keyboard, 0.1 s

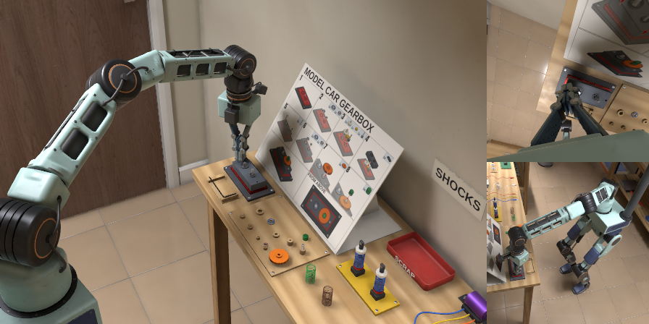R -18 1051 1360, 0 100 0, 88 0 -48, 0. Base. Camera 1104, -1 62 78, 100 1 0

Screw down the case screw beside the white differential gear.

> r4 q5
